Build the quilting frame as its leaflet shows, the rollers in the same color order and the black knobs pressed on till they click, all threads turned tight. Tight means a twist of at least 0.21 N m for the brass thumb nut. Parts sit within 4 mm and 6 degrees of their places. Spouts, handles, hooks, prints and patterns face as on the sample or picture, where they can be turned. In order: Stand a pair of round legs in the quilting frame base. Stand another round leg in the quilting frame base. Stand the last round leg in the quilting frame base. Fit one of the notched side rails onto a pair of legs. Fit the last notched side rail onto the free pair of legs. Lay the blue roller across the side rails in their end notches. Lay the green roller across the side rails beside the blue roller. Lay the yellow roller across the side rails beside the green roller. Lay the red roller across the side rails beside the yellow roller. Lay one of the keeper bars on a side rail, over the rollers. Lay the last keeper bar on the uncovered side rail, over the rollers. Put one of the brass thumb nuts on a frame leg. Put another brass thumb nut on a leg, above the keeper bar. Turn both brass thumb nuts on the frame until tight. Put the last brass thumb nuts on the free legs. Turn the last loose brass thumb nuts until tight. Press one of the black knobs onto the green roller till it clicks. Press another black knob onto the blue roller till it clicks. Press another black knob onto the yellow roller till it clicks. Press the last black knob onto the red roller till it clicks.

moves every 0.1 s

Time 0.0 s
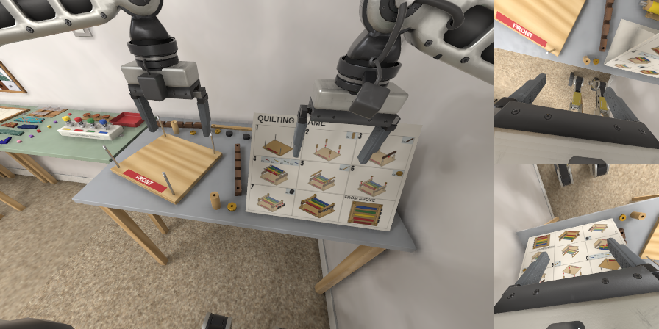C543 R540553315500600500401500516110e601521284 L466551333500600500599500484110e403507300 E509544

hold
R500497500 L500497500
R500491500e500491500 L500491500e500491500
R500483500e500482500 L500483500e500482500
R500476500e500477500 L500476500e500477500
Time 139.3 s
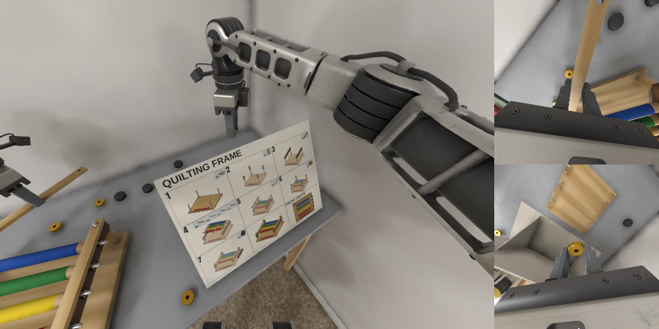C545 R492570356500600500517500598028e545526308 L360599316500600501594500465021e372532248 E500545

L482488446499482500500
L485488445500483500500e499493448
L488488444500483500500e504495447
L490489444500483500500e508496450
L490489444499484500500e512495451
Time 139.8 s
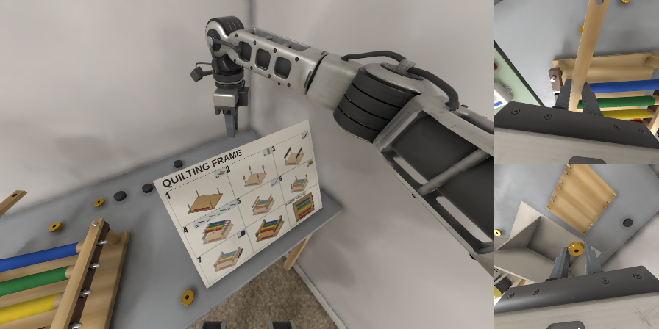C545 R492570356500600500517500598028e545526308 L352592286499600501600501497021e372528219 E500545

L490489444499484499500e515495454
L490489444500484499500e518496456
L491490447500485500500
L494499459500489500500
L496509474499493500500
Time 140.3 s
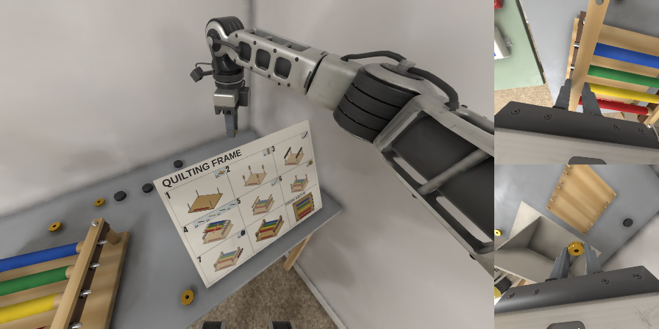C545 R492570356500600500517500598028e545526309 L348589259500600501598500522021e381525197 E500545

L497509488
L499503497500499500500
L500500500
hold
L500501500
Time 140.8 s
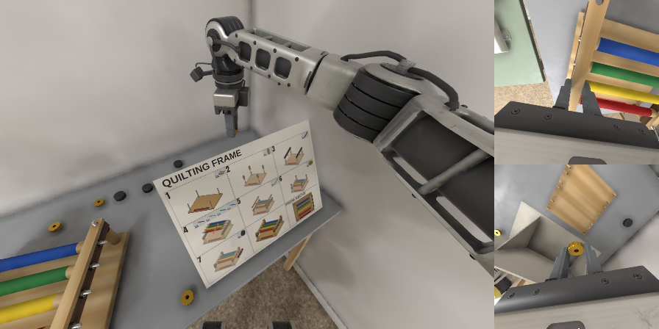C545 R492570356500600500517500598028e545526308 L347590258500600500597500524021e383525195 E500545

L500508500
L500515500
L500515500
L500512500
L500509500
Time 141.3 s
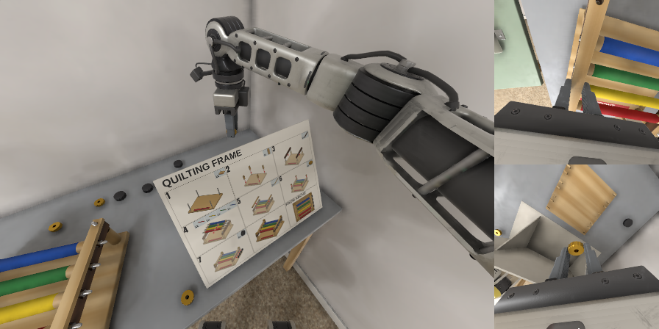C545 R492570356500600500517500598028e545526308 L347597258500600500597500524021e382526196 E500545

L500508500
L500505500
hold
hold
L499504500
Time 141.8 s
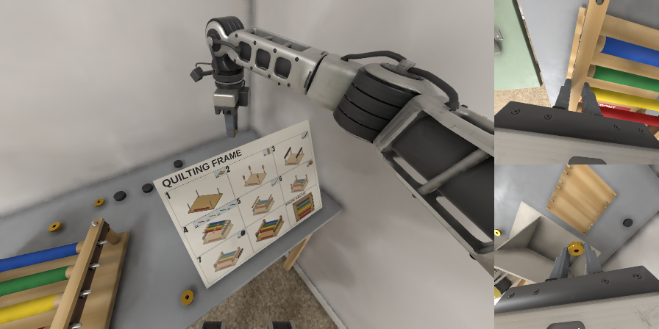C545 R492570356500600500517500598028e545526308 L347599258500600501597500524021e382526197 E500545

L499508500
L499509499
L499508500
Le499505501
hold
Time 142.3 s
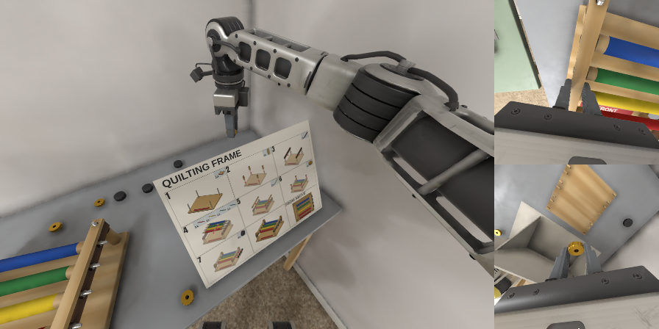C545 R492570356500600500517500598028e545526308 L347603258500600500597500524021e381528197 E500545

hold
hold
L499501499500500500525
hold
hold
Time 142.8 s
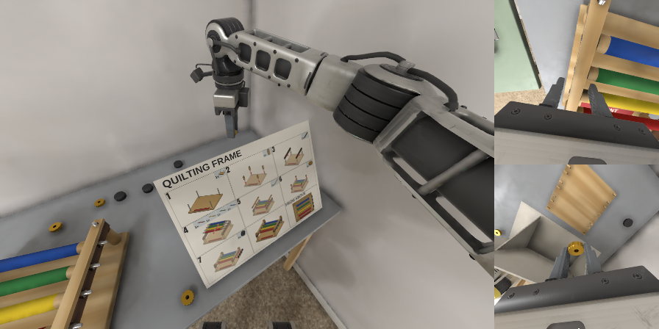C545 R492570356500600500517500598028e545526308 L347603257500600500597500524046e381528197 E500545

L501500500
L501497501500499500500
L501485503500497500500
L501474508500493500500
L503476523500480500500
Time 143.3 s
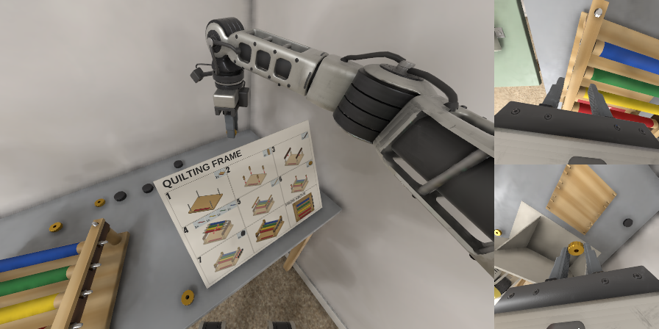C545 R492570356500600500517500598028e545526308 L347596260500600500595500532046e381527197 E500545

L505486540499466500500
L505495549499459500500e482505536
L506499550500457500500
L506500549500457500500
L506500549500457500500
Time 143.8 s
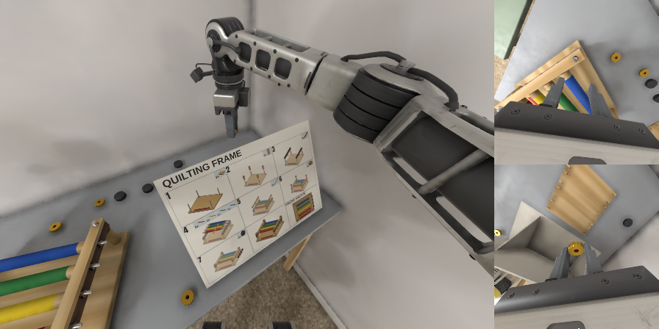C545 R492570356500600500517500598028e545526308 L351593286500600499546501589046e373528216 E500545

L506500550501457500500
L506501549501457500500
L506508548500457500500
L506517545500460500500
L504534533500471501500
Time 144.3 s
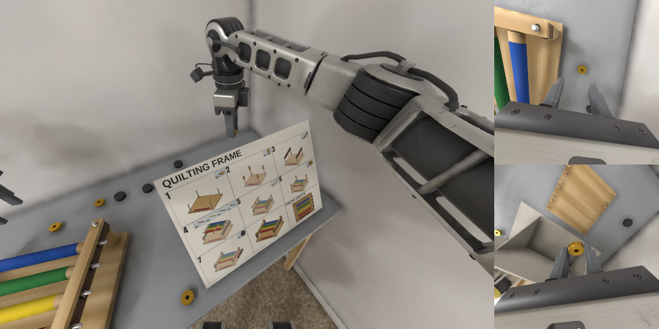C545 R492570356500600500517500598028e545526308 L354599311501600500472501596046e371530241 E500545

L502546519500483501500
L500545508501492500500
L499535502
L500519499
hold
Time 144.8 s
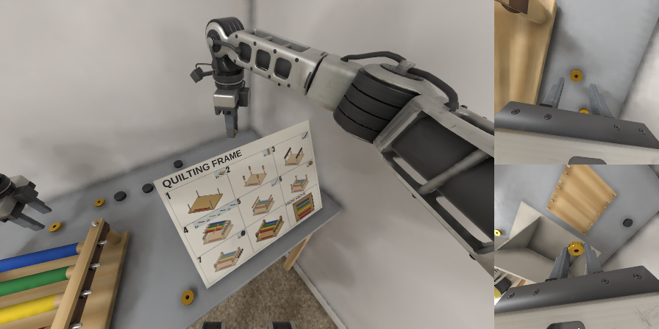C545 R492570356500600500517500598028e545526308 L355617315500600500462500593046e372534250 E500545

hold
hold
L499515499
L498529499
L499530499
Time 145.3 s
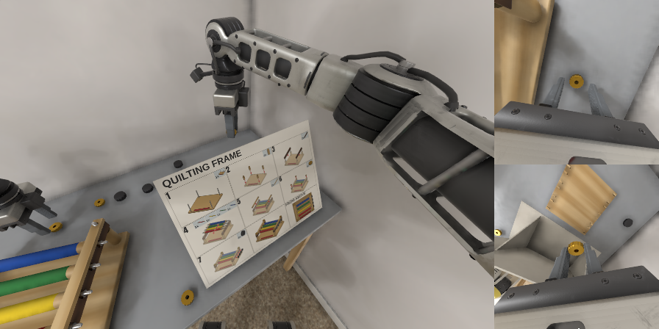C545 R492570356500600500517500598028e545526308 L354624314500600500462500593046e373536252 E500545

L500523500500500501500
L500512500
L500504500
hold
hold
L500500500500500500460
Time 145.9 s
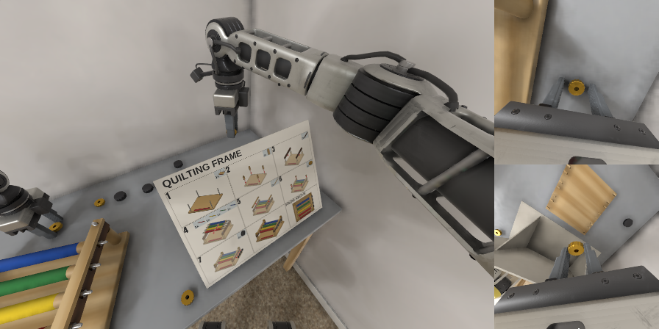C545 R492570356500600500517500598028e545526308 L354629314500600500462500593046e374538255 E500545

L500500500500500500460
L500500500500500500462
hold
L500492500
L500479500
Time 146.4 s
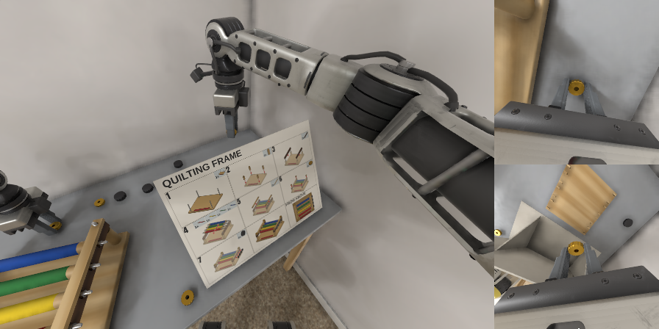C545 R492570356500600500517500598028e545526308 L354627314499600500462500593028e373538254 E500545

L500464500
L500452500
L500446500
L500445500
L500451500
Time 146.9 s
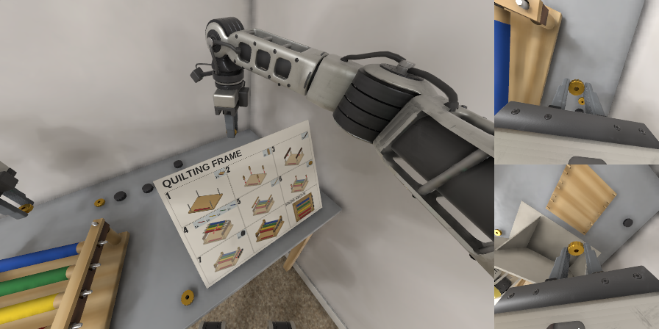C545 R492570356500600500517500598028e545526308 L354600314499600500462499593028e371532246 E500545

L500462500
L500476500
L500490500
hold
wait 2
B500500501
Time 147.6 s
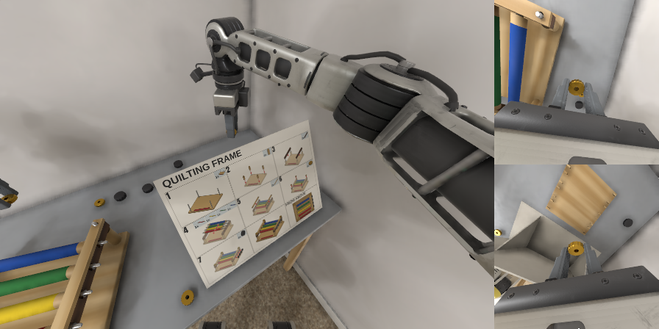C545 R492570356500600500517500598028e545526308 L354591314499600500462500593028e371530244 E500545

B500500507
B500500520
L500500499 B499500534
R498500499 L499500498 B499500547
B499500558
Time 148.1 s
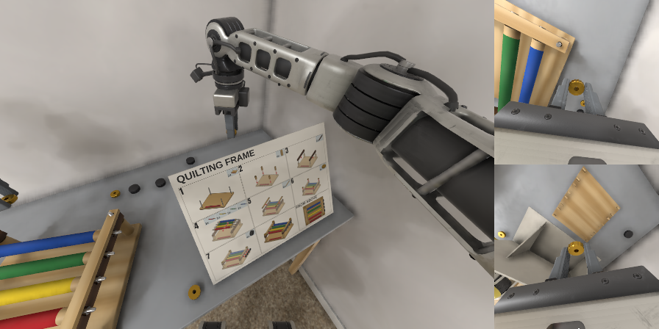C545 R492570356500600500517500598028e545526308 L354591314499600500462500593028e371530244 E500545

L499499499 B499500566
R499500500 B499500571
B499500574
L500500500 B499500573
B499500570
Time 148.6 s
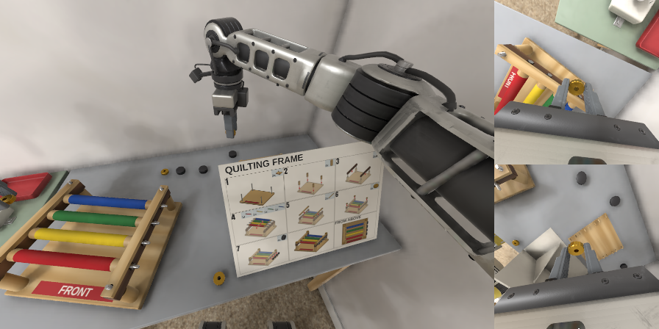C545 R491570356500600500517500598028e544526308 L354591314500600500462500593028e371530244 E500545

B499500563
B499500554
R501499500 B499500543
L501500501 B499500531
B500500516
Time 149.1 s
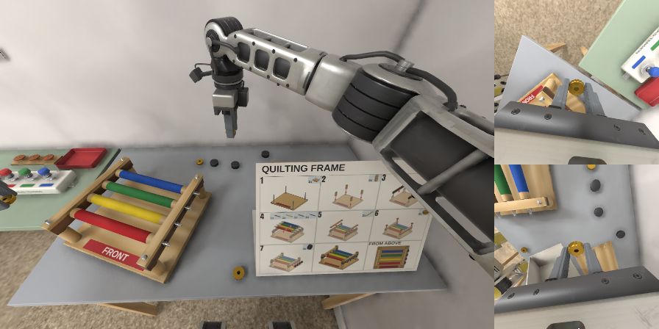C545 R492570356501600500517500598028e545526308 L354591314500600500462500593028e371530244 E500545

R502500501 L502499502
hold
hold
L499500499
hold
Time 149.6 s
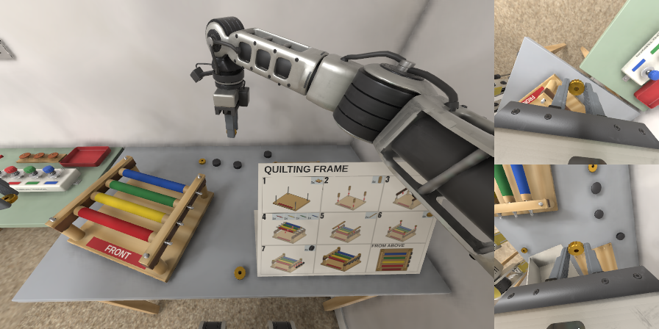C545 R492570356500600500517500598028e545526308 L354591314499600500462500593028e371530244 E500545

hold
hold
R495502498502490500500 L507499508500497500500
R490505495504480501500 L515498516500494500500
R487508493505471500500 L522497525500491500500
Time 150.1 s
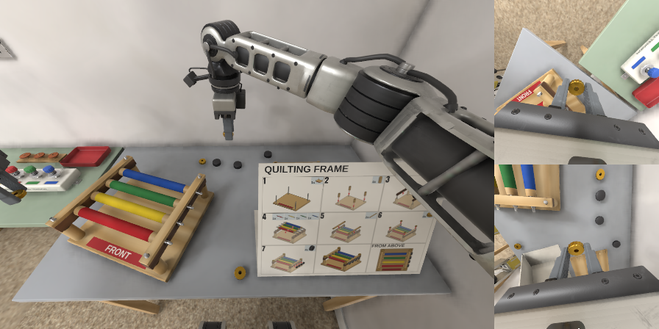C545 R489572354499600504498496600028e546527308 L358591319500600500457500590028e371531247 E500545

R485510492506465500500 L527496530500488500500
R482510491507463499500 L530496533500487500500
R482510490507463498500 L530497533500487500500
R482510490507462497500 L530496534501487500500
R482510490508462496500 L530496534501487500500
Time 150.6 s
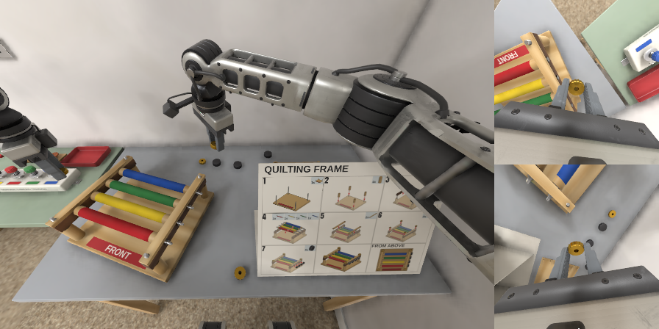C545 R480577350497599516433486573028e546529309 L375589337500600500436500577028e376533263 E500545

R482510491508462495500 L531496534500487500500
R482510491508462494500 L531497534500487500500
R482510490508463493500 L530497534500486500500e520498534
R482510490509463493500 L530496533500486500500
R482509491509464492500 L529496532501487500500
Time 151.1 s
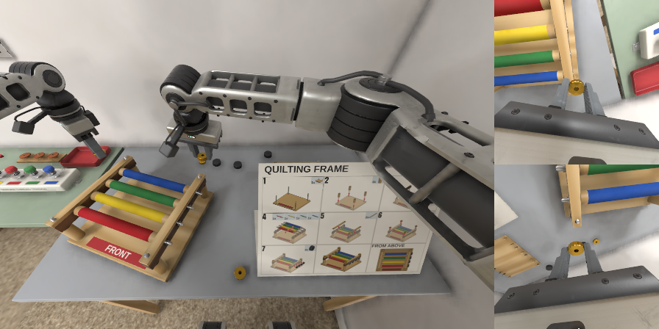C545 R470583345493596528401490510028e543530308 L391587355500600499419500558028e386533281 E500545

R483510491509466491500 L527499529501489500500
R487514493507474493500 L519506521500492500500
R492517496504484496500 L510511512500496500500
R496512498501493498500 L504509504
L501503501
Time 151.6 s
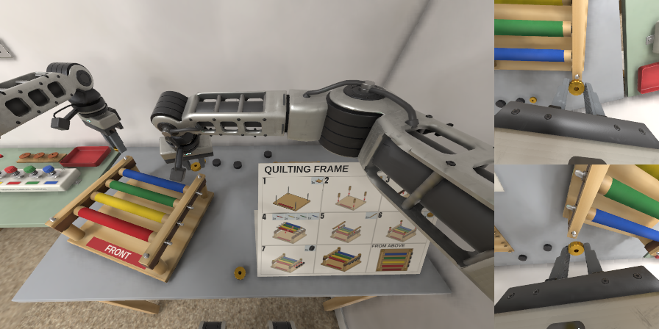C545 R465589342492594534403500476028e539531307 L399590362500600500413500550028e395535290 E500545

hold
L500500500500500500500
R501501500 L500502500
R501508500 L499508499
R501515501501500500500 L499515499
R501515501 L499516499
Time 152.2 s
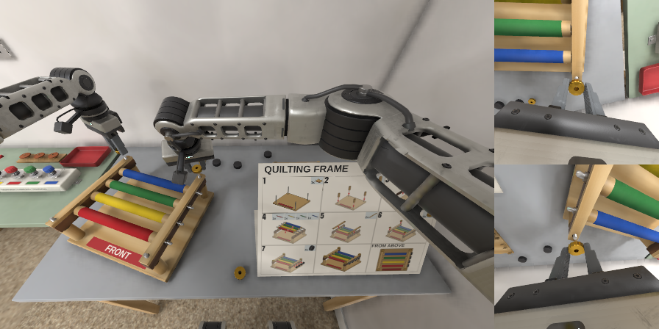C545 R465593342492594534403500476028e539533307 L398594362500600500413500550028e395536290 E500545

R500512500 L500512500
R500510500 L500509500
R500509500 L500508500
L500505500500499501500
hold
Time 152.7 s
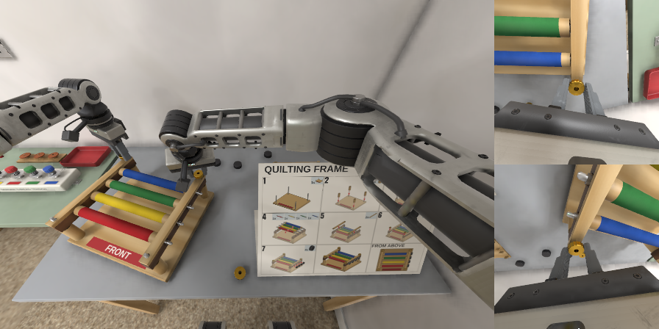C545 R465598342491594534403500476028e539536307 L398599362500600500413500549028e395538290 E500545

R501501500 L499500501500500500500
hold
hold
L499500501500524500500
L499500501500548500500e500497500
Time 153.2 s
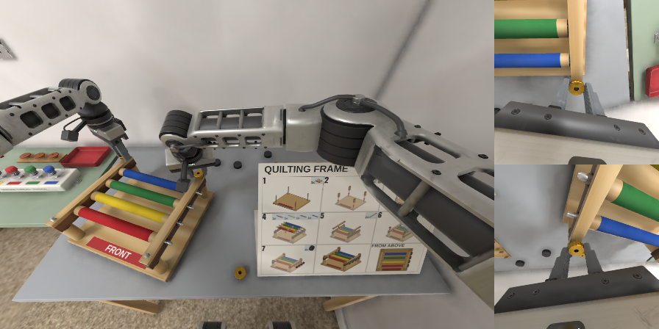C545 R465598342491594534403500476028e539536307 L398599362500600499420500561028e396539291 E500545

L500500501500558500500
L500500501500559500500
L500500501500559500500
L500500501500559500500
L500500500500558500500e499497500
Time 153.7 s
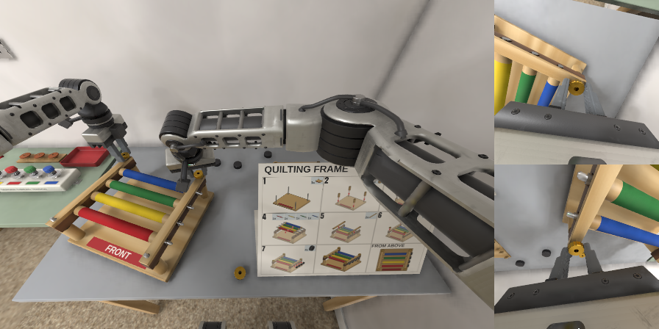C545 R465598342491594534403500476028e539536307 L398599363499600500517500599028e396538291 E500545

L501500500500558500500
L501500500500559500500
L501500500500559500500
L500500499500558500500
L500500499500558500500e499497500
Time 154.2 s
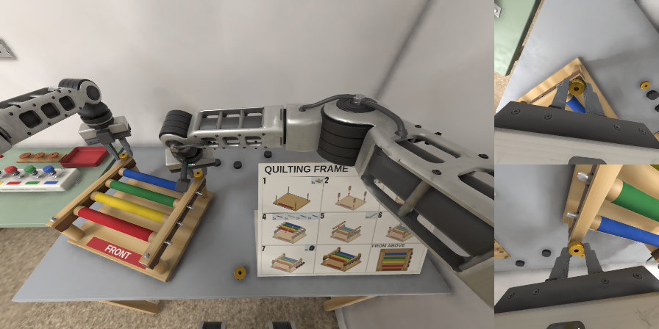C545 R465598342491594534403500476028e539536307 L398599363500600501595500531028e395538290 E500545

L500500499500559500500
L500500499500559500500
L500500499500558500500
L500500499499558500500
L499500499499559500500e501497500
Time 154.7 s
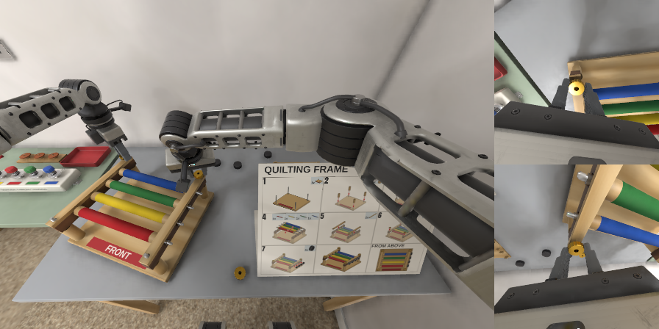C545 R465598342491594534403500476028e539536307 L399599363501600500572500430028e395538291 E500545

L499500499500559500500
L499500499500558500500
L498500499500558501500
L498500499500559501500
L498500499500559500500e500498501
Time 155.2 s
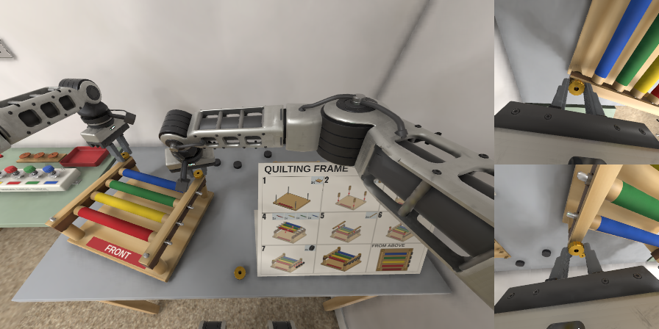C545 R465597342491594534403500476028e539536307 L399599362501600500471500404028e395538291 E500545

L498500500500558500500
L498500500500558501500
L498500500501558501500
L498500500500555500500e500497501
L498500501500535500500
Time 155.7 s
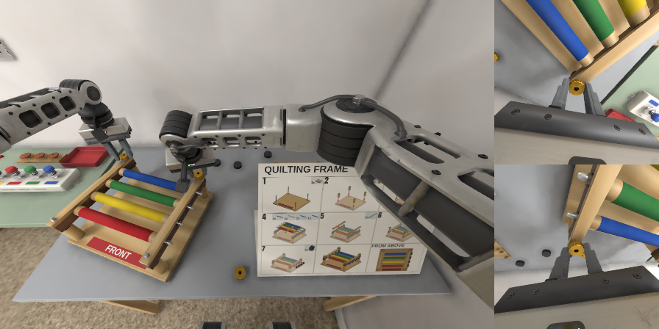C545 R465598342491593534403500476028e539536307 L399599362500600499402500479028e395537291 E500545

L499500501
hold
hold
R501502500493500498510 L499500501501477500510
R501502499487500496500 L499500501501453500500
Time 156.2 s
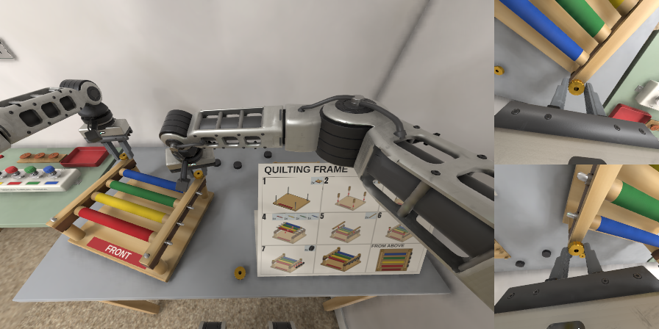C545 R465598342492595531403500476036e538536307 L398599362500600499403500478038e395537291 E500545

R501502498485500496500 L500500501500444500500
R500501497485500496500 L501500500500444500500
R500501498485500496500 L501500500500444500500e499497499
R500500498486499496500 L499500500500444500500
R500500499491497498500 L500500501500444500500
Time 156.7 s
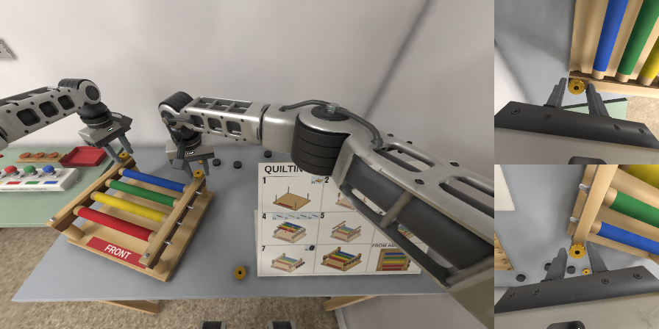C545 R465598341499600503403500476038e528537303 L398599362500600500470500404038e395536291 E500545

R500499500497495499500 L500500500500444500500
R500500500500494500500 L501500500500444500500
R500500500500493500500 L500500500500443500500
R500500501500493500500 L500500500500443500500e500498500
R500500500500493500500 L500500500500444500500
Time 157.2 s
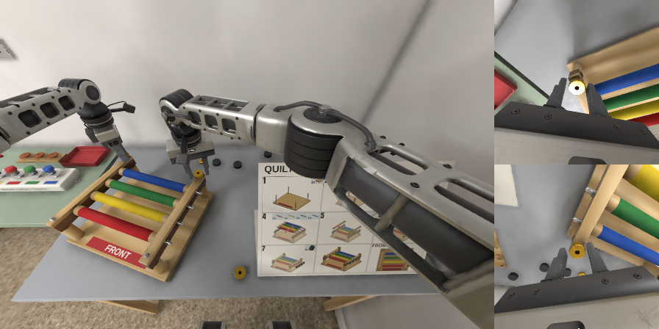C545 R465598341500600500406500465038e526537302 L398599362500600500568500427038e395537291 E500545

R500500500500493500500 L500500500500444500500
R500501500500493500500 L500501500500444500500
R500500500500493500500 L500500500500444500500e500499500
R500500500500493500500 L500500500500444499500
R500500500500494500500 L500499500500444500500
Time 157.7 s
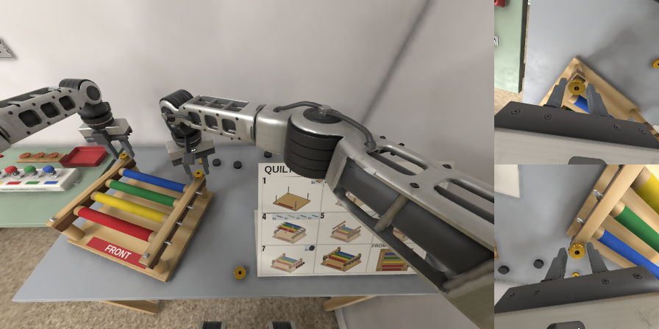C545 R465598341500600500412500453038e526537302 L398599363500600500598500522038e395537291 E500545

R500500500500494500500 L500500499500444500500
R500500500500493500500 L500500500500444500500e500499500
R500500500501493500500 L500500500500443500500
R500500500501493500500 L500500500500443500500
R501500501500493500500 L500501499500444500500
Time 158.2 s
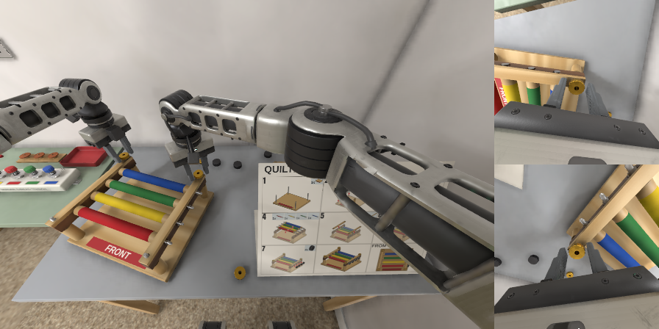C545 R465598341500600501419500442038e526537303 L398599362500600500529500596038e395538291 E500545

R500500500500493500500 L500500500500444500500e500499499
R500500500500493500500 L500500500500444500500
R500500500500493500500 L500499501501444500500
R500500500500494500500 L500500500501444500500
R499500500500494500500 L500500500500444500500e500499500
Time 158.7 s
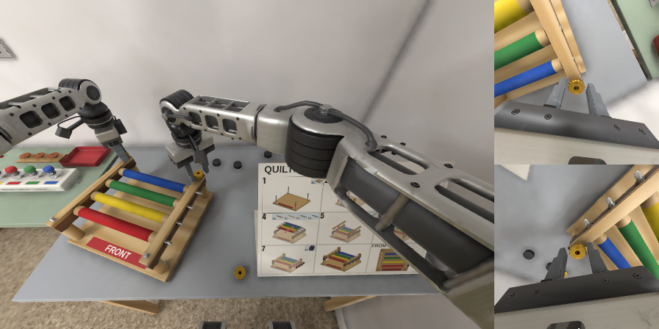C545 R465598341500600500427500432038e526537303 L398599362500600500432500573038e395539290 E500545

R500500500500493500500 L500500500500447500500
R500500500500493500500 L500500500500467500500
R500500500500493500500 L500500500500488500500
R500500500500493500500 L500500500
R500500500500493500500
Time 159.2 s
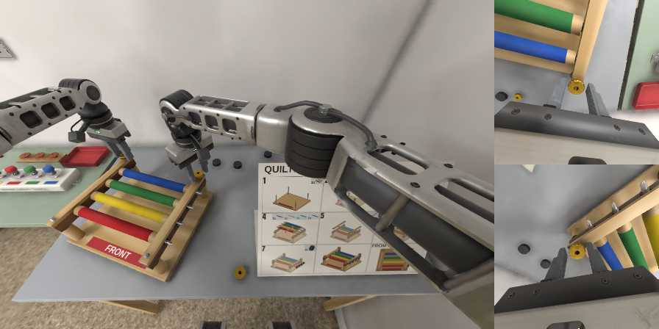C545 R465598341500600500436500423038e526537303 L398599362500600500405500531038e395538291 E500545

R500500500500494500500
R500500499500495500500e499495501
Re500493501
hold
hold
